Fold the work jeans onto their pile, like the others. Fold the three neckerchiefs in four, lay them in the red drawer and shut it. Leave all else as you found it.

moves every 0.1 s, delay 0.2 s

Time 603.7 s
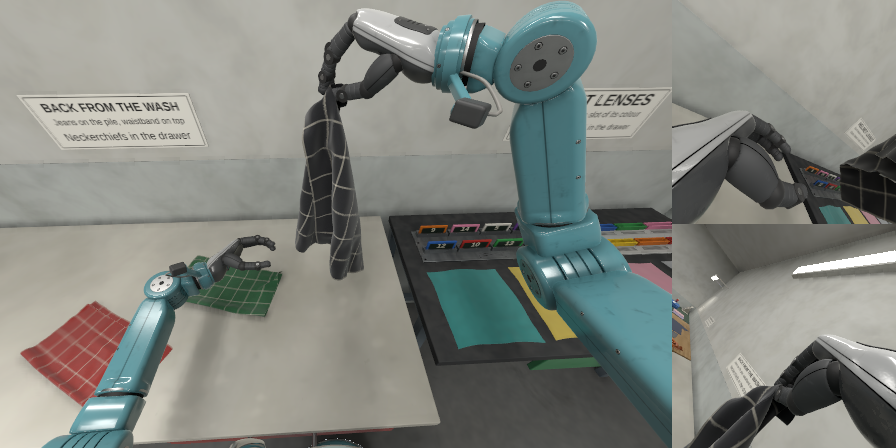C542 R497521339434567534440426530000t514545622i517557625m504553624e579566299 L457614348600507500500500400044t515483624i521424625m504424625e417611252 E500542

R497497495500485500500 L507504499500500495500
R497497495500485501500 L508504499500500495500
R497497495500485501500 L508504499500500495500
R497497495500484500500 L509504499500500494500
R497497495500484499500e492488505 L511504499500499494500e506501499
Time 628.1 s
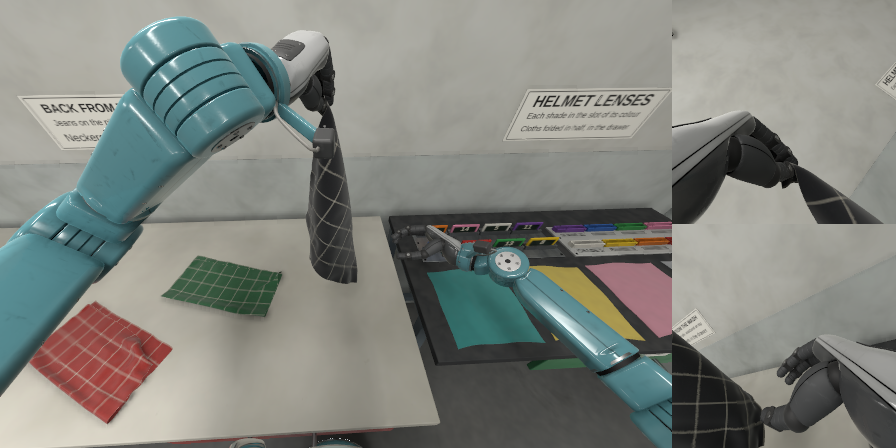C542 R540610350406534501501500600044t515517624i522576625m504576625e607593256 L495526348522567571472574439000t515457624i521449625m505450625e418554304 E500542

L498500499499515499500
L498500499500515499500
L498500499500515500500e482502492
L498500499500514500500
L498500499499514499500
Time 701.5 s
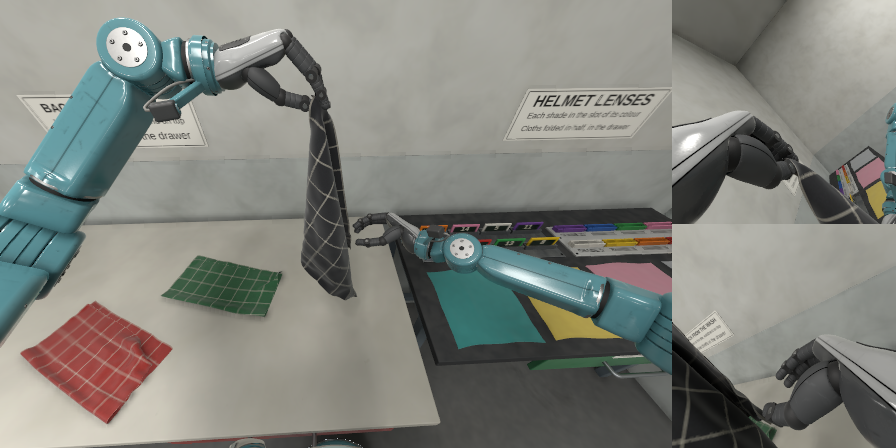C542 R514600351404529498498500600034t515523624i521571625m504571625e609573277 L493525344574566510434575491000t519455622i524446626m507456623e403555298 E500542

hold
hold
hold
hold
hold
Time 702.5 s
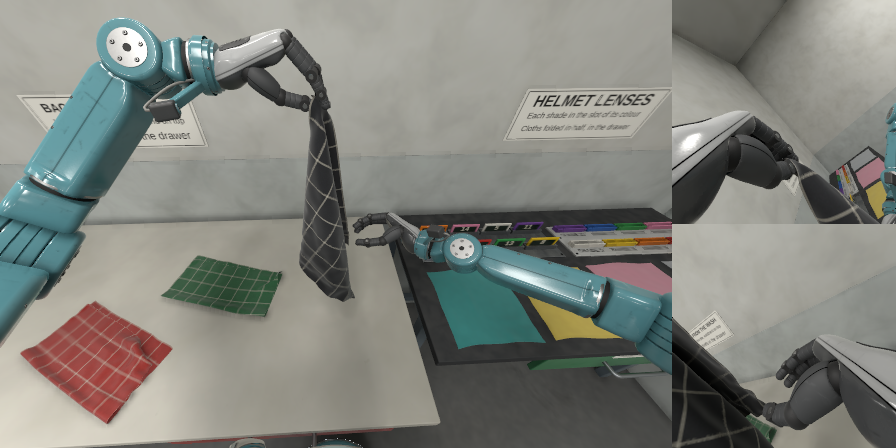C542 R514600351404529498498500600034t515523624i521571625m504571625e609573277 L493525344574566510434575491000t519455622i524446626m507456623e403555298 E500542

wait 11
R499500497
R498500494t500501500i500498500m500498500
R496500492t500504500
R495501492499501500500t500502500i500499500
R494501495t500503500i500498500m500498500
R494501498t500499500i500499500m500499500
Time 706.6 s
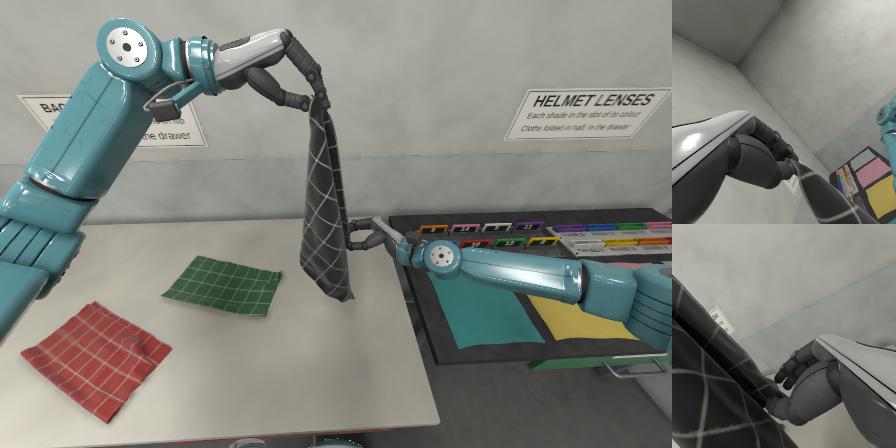C542 R504602349404529499499500600019t516531623i521564625m504566625e605567284 L493525344574566510434575491000t519455622i524446626m507456623e403555298 E500542

Rt500503500i500495500m500495500
R500500499t500504500i500495500m500495500
Ri500495500m500495500
R500500499t500503500i500495500m500495500
Rt500504500i500495500m500495500
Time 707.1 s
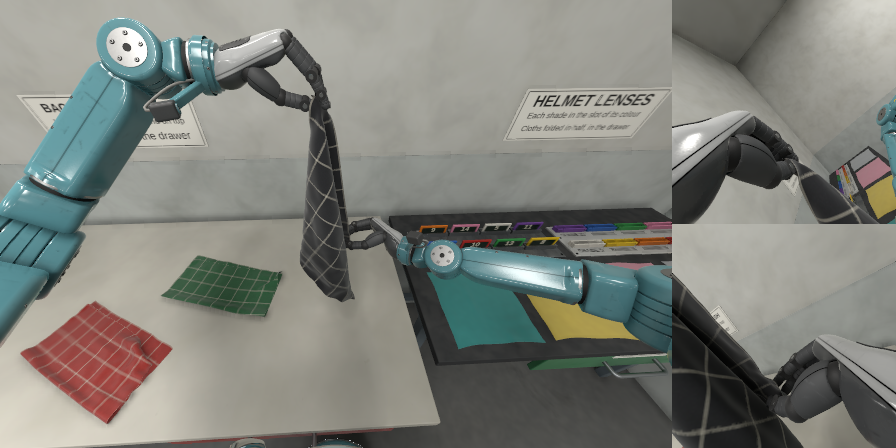C542 R504602348404529498498500600011t515533624i521559625m504559625e605567284 L493525344574566510434575491000t519455622i524446626m507456623e403555298 E500542

Ri500495500m500495500
Rt500504500i500494499m500495500
Rt500504500i500494499m500495500
Rt500504500m500495500
Rt500505500
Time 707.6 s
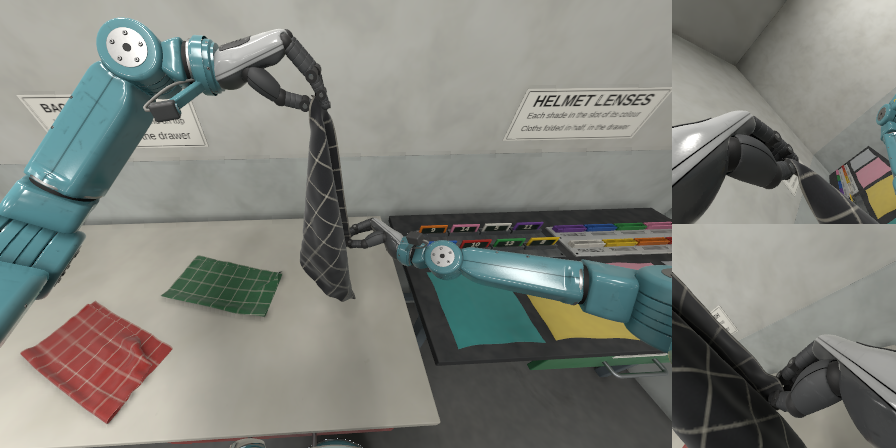C542 R504602348404529498498500600000t516538624i521552626m504551625e606567284 L493525344574566510434575491000t519455622i524446626m507456623e403555298 E500542

Rt500507500
Rt500508498i499495498m500497499
Rt502519493i498487495m501494497
Rt503529487i497480491m501490494
Rt504533484i496478489m501489493
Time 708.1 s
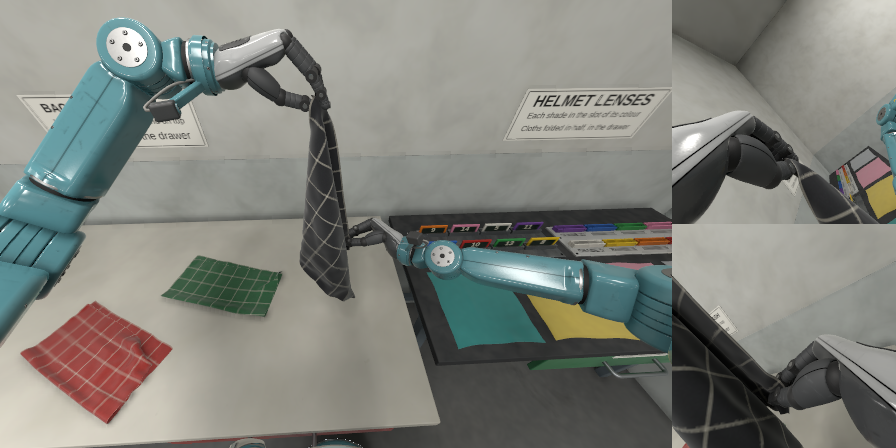C542 R504602348404529498498500600000t515539626i522551626m504548626e606567284 L493525344574566510434575491000t519455622i524446626m507456623e403555298 E500542

hold
hold
hold
hold
hold
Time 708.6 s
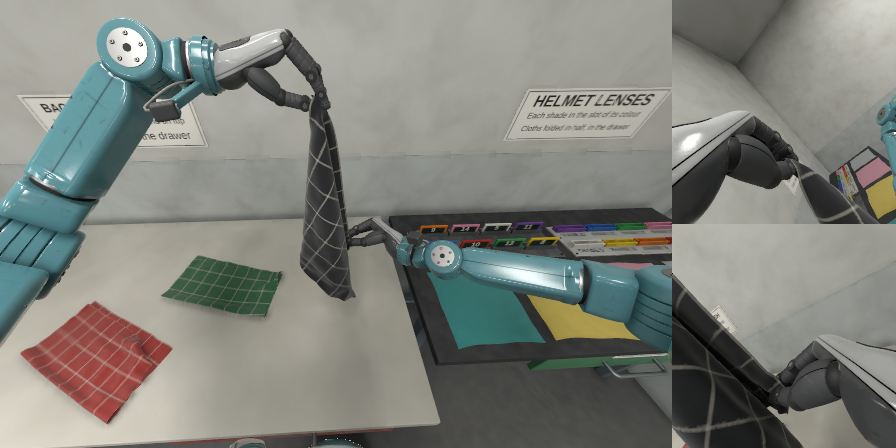C542 R504601348404529498498500600000t515540625i522549625m505548626e605567284 L493525344574566510434575491000t519455622i524446626m507456623e403555298 E500542

hold
hold
hold
hold
hold
hold
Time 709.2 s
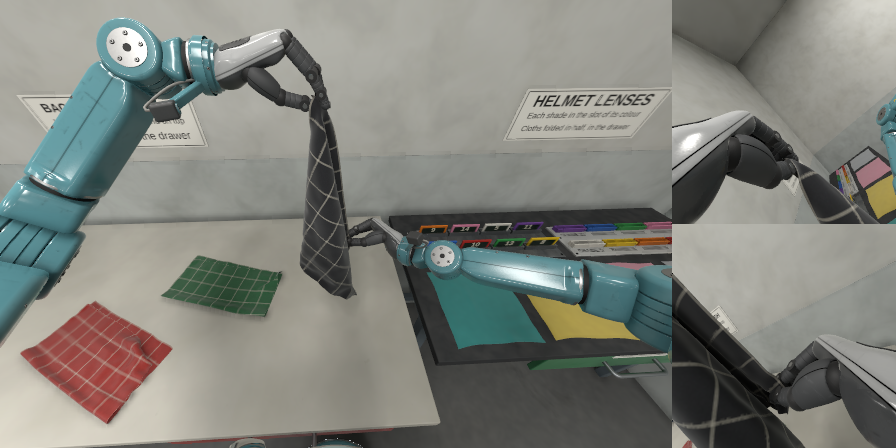C542 R504602348404529498498500600000t515540625i522549625m505548626e605567284 L493525344574566510434575491000t519455622i524446626m507456623e403555298 E500542

Re500504498
hold
Re500508496
hold
Re500507496
R500500500501500500500 L500500500
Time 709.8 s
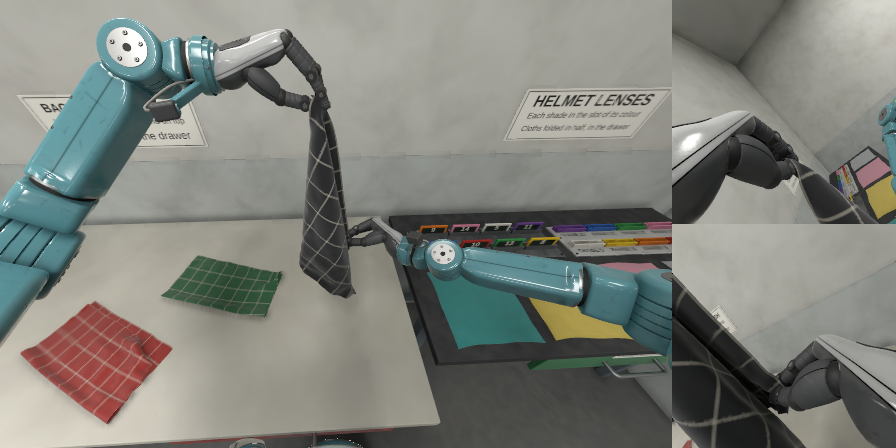C542 R504602348404529498498501600000t515540625i522549625m505548626e606570283 L493525344574566510434575491000t519455622i524446626m507456623e403555298 E500542

Re500506497
hold
hold
hold
hold
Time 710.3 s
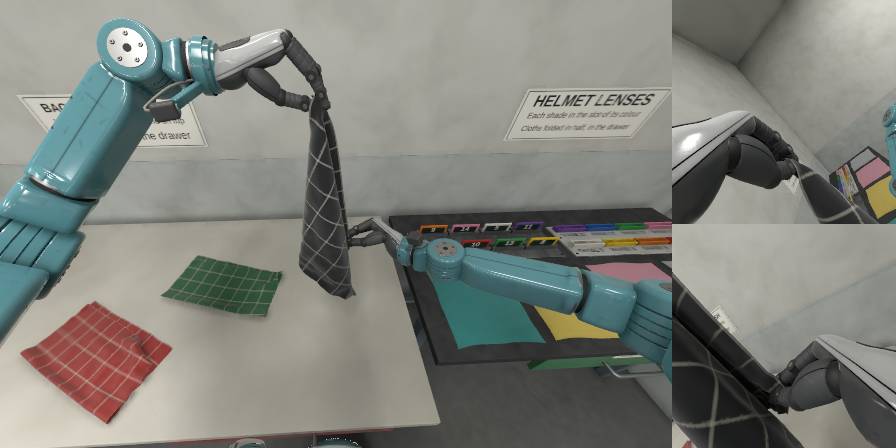C542 R504602348404529498498500600000t515540625i522549625m505548626e605572281 L493525344574566510434575491000t519455622i524446626m507456623e403555298 E500542

hold
R499499499
R498496498500499499500
R497493498500497499500
R496491497500496499500
R495489495501495498500
R494485492501494497500
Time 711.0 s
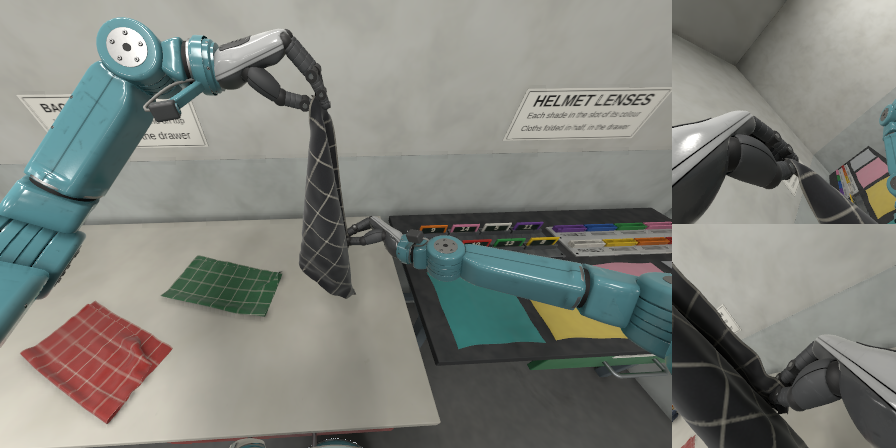C542 R503599347405530495495500600000t515540625i522549625m505548626e606568283 L493525344574566510434575491000t519455622i524446626m507456623e403555298 E500542

R493482490501493497500
R493482490501492496500
R495484490501492496500
R497486490502492496500
R499489492502493497500e503491500
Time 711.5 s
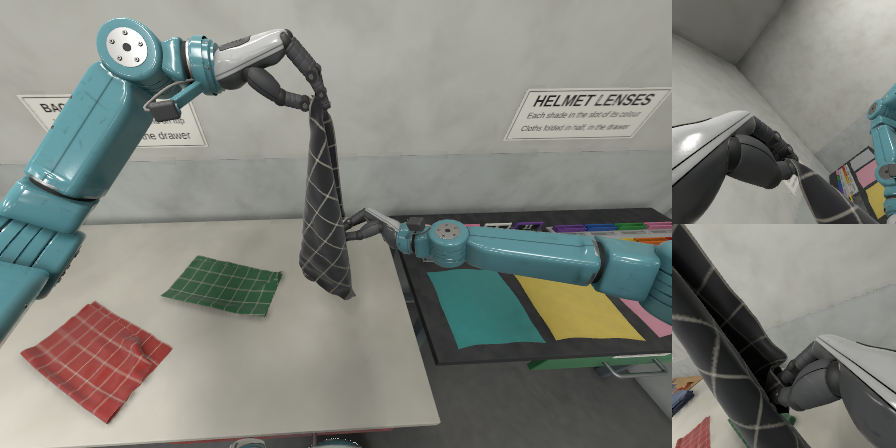C542 R500592342408535485484499599000t515540625i522549625m505548626e606559287 L493525344574566510434575491000t519455622i524446626m507456623e403555298 E500542

R499491493501494497500e503505496
R500493494501495496500e504518492
R502494496502496495500e504527489
R505497499502498496500e502532488
R506497500502498497500e500531488
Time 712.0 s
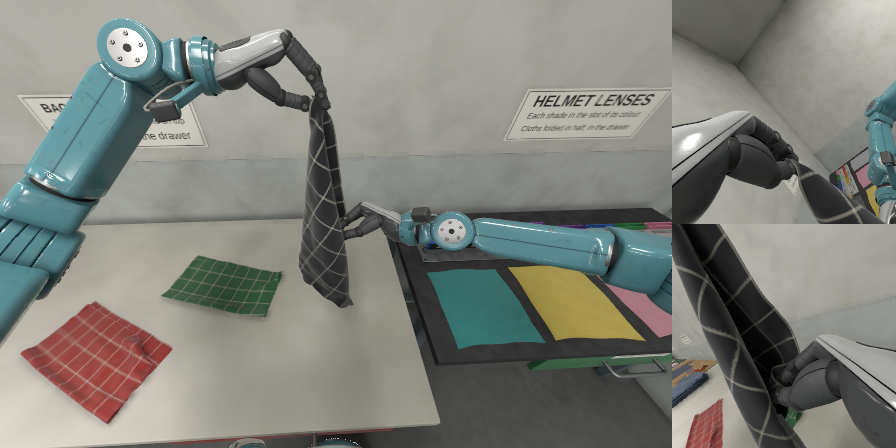C542 R500587338412541476473497596000t515541625i522548625m505548626e607556287 L493525344574566510434575491000t519455622i524446626m507456623e403555298 E500542

R507499501502499497500e498530488
R509500503502501497500e496528488
R511501506502502497500e495527488
R515502509502504496500e495525488
R520504513502507495500e496522487
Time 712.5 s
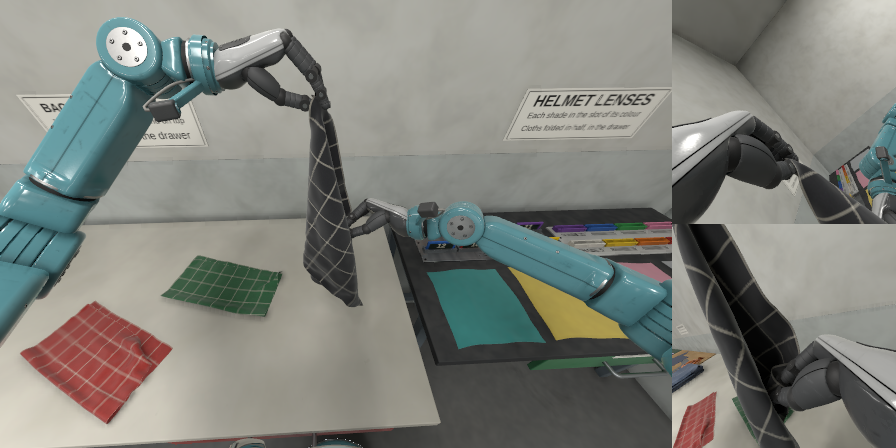C542 R504586339415547477472496596000t515541625i522548625m505548626e607572280 L493525344574566510434575491000t519455622i524446626m507456623e403555298 E500542

R524504516502511495500e498519487
R527504518502513496500e500515487
R526503518502513496500e500512489
R523502515502511497500e500508492
R517501511501508497500e500505494
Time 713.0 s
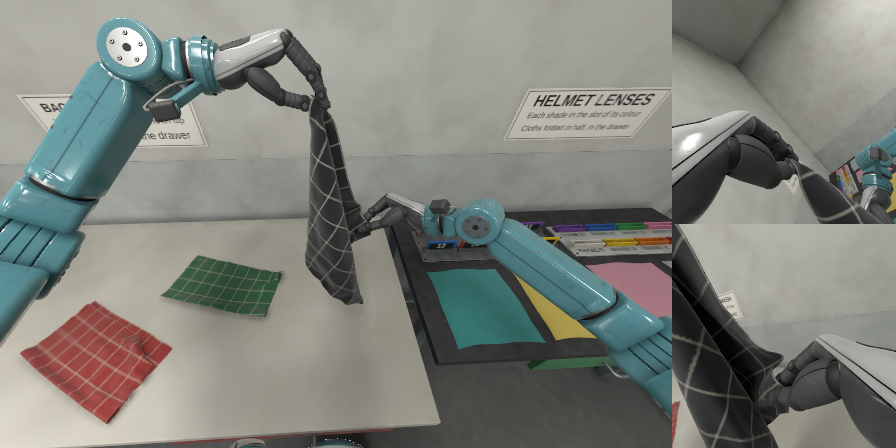C542 R516588347416554493488494599000t515541625i522548625m505548626e605582274 L493525344574566510434575491000t519455622i524446626m507456623e403555298 E500542

R511501507500506498500
R505500503
hold
hold
hold
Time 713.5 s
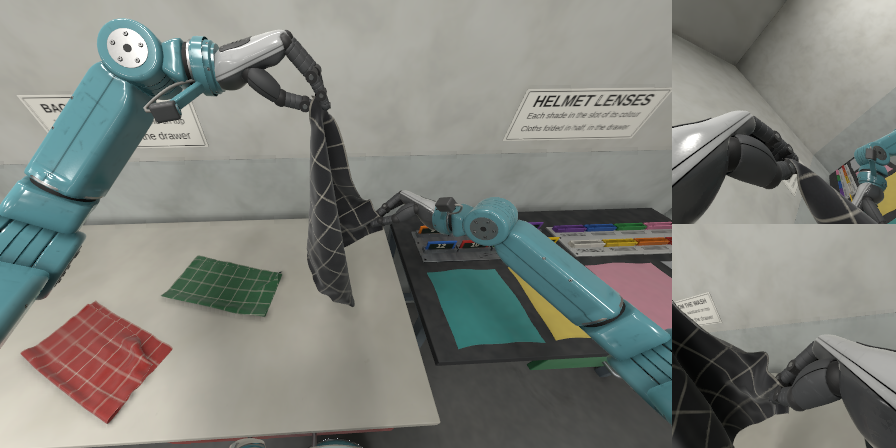C542 R522589352418557503499493600000t515541625i522548625m505547626e606585271 L493525344574566510434575491000t519455622i524446626m507456623e403555298 E500542

hold
hold
hold
hold
hold
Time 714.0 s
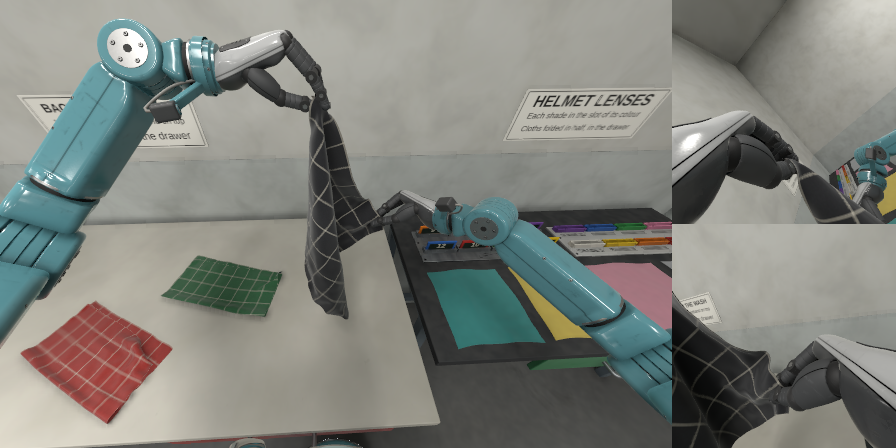C542 R522589351418557503498493600000t515541625i522548625m505547626e606585271 L493525344574566510434575491000t519455622i524446626m507456623e403555298 E500542

hold
hold
hold
hold
R506499503502501496500 L496504502498496502500
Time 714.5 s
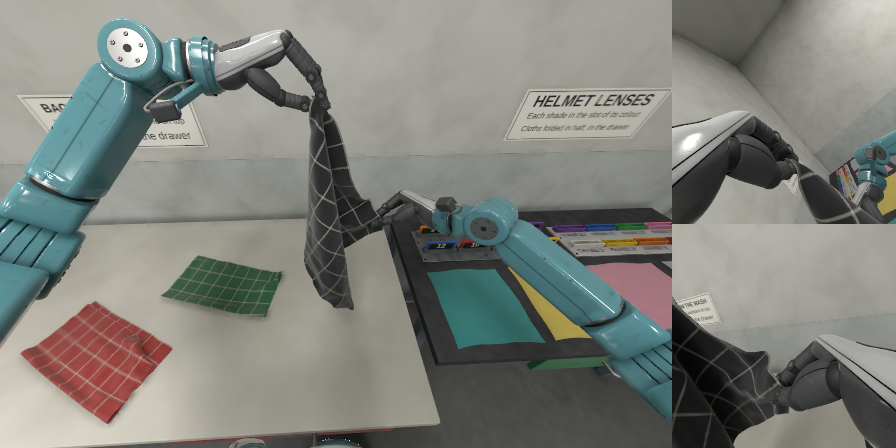C542 R522589351418557503498493600000t515541625i522548625m505547626e606585271 L493525344574566510434575491000t519455622i524446626m507456623e403555298 E500542

R512498505503501492500 L491509505497492503500
R518496506505502489500 L486513508496488504500
R520495507505503487500 L483516509494486505500
R520494507506503486500 L482517510494484506500
R519492507506502485500 L482517510494484506500
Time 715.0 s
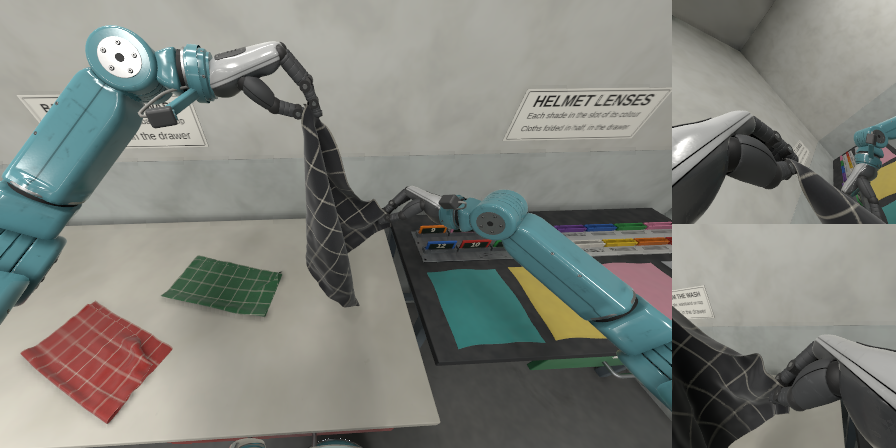C542 R528588354426566507499488599000t515541625i522548625m505548626e607582271 L489530347569571516433571479000t518455623i524446626m507456623e399554295 E500542

R517487506506502485500 L482517510494484506500
R517480505506502485500 L483517511494484506500
R515474504506502485500 L483518511494484506500
R513469505506503485500 L483518510494484506500
R507468505506503485500 L482518510494484507500
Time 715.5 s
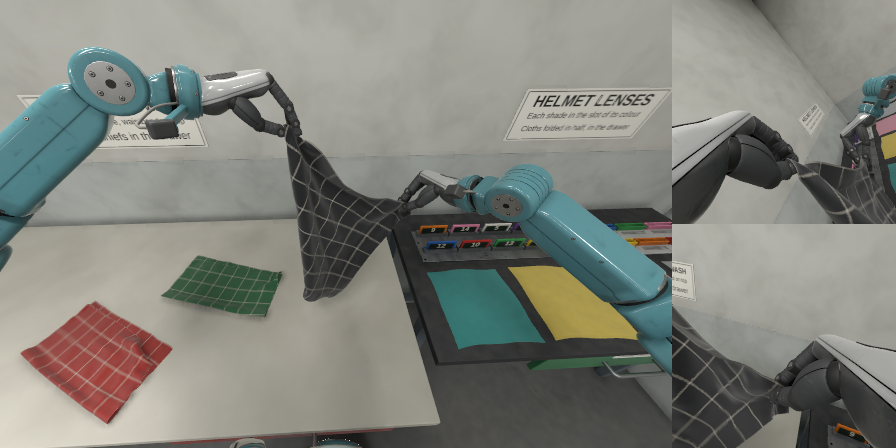C542 R539582357446582518499478598000t515541625i522548625m505548626e611576273 L479539353555580526436560452000t518455623i524446626m507456623e390551289 E500542

R502469504506502486500 L482517511494484507500
R498470504506502486500 L483517511494484506500
R495471505506502485500 L483517511494484506500
R492472504505502486500 L484516511495485505500e499494500
R490475504505502488500 L486514510495487505500
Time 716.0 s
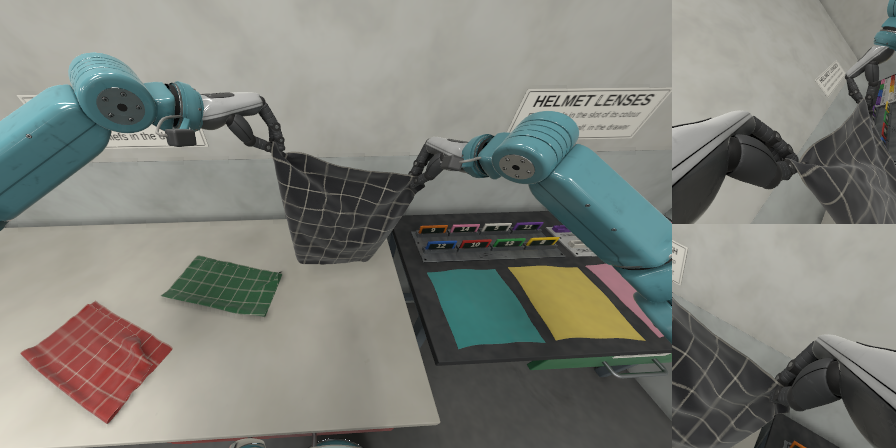C542 R541565360473591531496467594000t515541625i522548625m505548626e607564284 L468550359535589530449545427000t518455622i524446626m507456623e386548287 E500542

R490480503504502490500 L489511507496489504500
R492485502503502492500 L492508505497492503500
R495492501 L495505503499495502500
hold
hold
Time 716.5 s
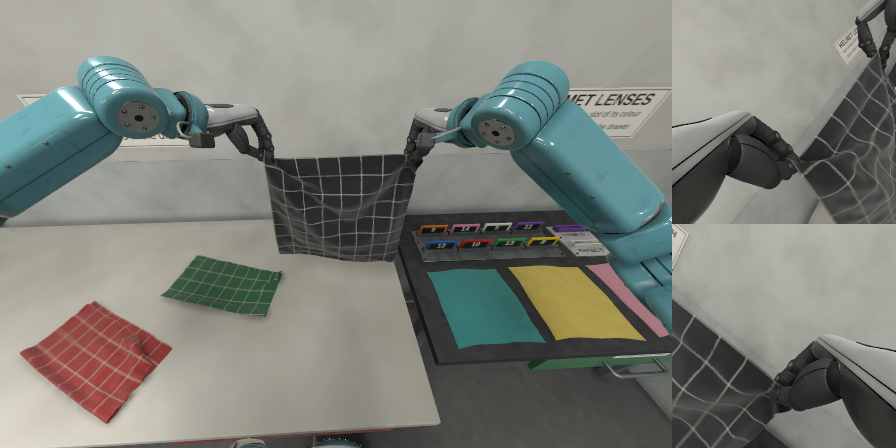C542 R538555362489592536493463592000t515541625i522548625m505548626e601558291 L463555363525592530460538417000t518454622i524446626m507456623e386546287 E500542

hold
hold
hold
hold
hold
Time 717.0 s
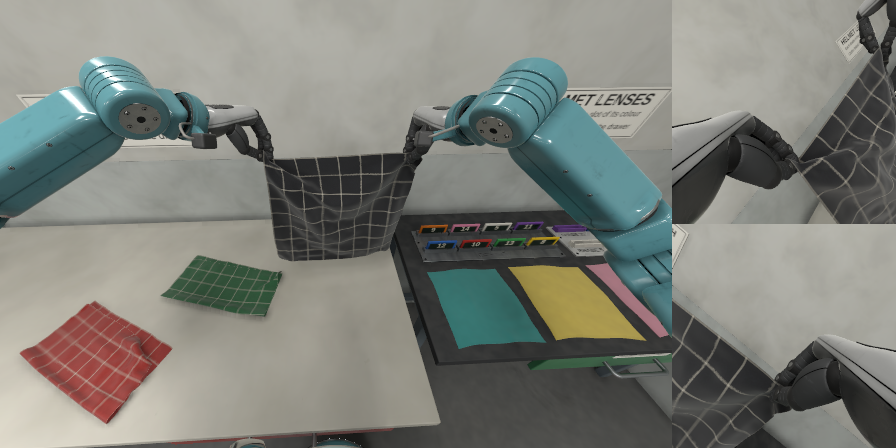C542 R538555362489592536493463592000t515541625i522548625m505548626e600557292 L462555363524592530460538416000t518454622i524446626m507456623e386546287 E500542

hold
hold
hold
hold
hold
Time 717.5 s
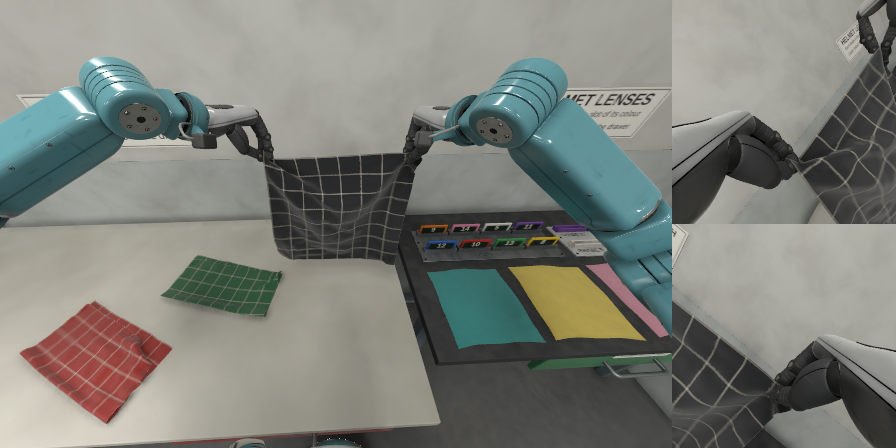C542 R538555362489592536493463592000t515541625i522548625m505548626e600557291 L462555363524592530460538416000t518454622i524446626m507456623e386546287 E500542

hold
hold
hold
hold
hold
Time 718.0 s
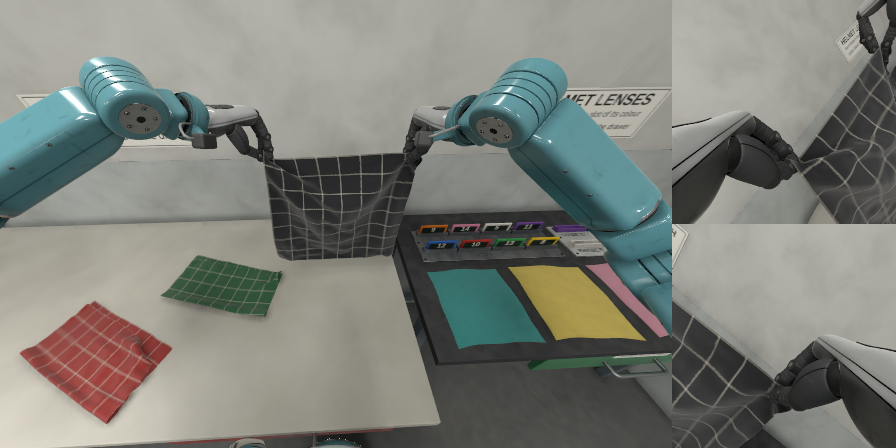C542 R538555362489592536493463592000t515541625i522548625m505548626e600557291 L462555363524592530460538416000t518454622i524446626m507456623e386546287 E500542

hold
hold
hold
hold
hold
